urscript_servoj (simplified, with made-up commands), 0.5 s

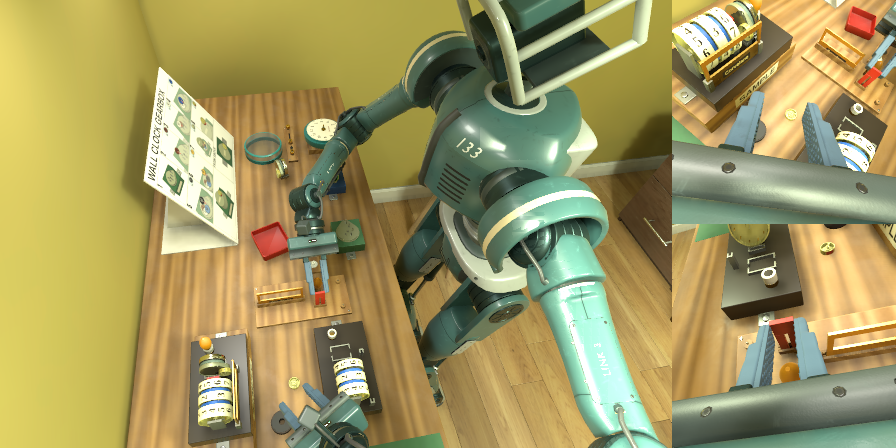R joints 32 28 -59 102 -99 47 -47, 378 69 61, -1 87 -50, 100 0 0, 21. L joints 23 83 -36 100 -46 48 -72, 455 332 167, 40 -72 -57, -87 -49 1, 38. Torso joints 464. Base. Camera 448 543 912, -13 -60 -79, -98 18 2
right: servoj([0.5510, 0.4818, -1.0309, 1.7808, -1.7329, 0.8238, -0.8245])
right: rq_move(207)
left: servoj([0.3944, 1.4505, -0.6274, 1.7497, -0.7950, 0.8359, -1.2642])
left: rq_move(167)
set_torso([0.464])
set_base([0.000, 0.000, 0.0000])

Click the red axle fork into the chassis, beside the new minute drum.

right: servoj([0.6004, 0.4628, -1.0320, 1.8439, -1.7883, 0.8568, -0.6939])
right: rq_move(255)
left: servoj([0.3941, 1.4509, -0.6274, 1.7494, -0.7941, 0.8359, -1.2643])
